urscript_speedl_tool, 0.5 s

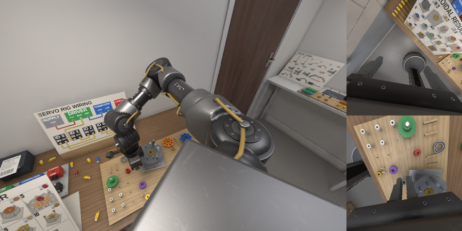R -175 622 330, 0 100 0, -48 0 88, 12. L -588 309 -159, 0 100 0, 50 0 87, 110. Base. Head -60 42. Camera 754, 0 67 74, 100 0 0

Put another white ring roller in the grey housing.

speedl(in_tool([-0.126, 0.181, -0.031, 0.00, 0.00, 0.00]), a=5) # right
rq_move(237) # right
speedl(in_tool([0.000, 0.000, 0.000, 0.00, 0.00, 0.00]), a=5) # left
rq_move(0) # left
set_base([0.000, 0.000, 0.000])
set_head([0.00, 0.00])
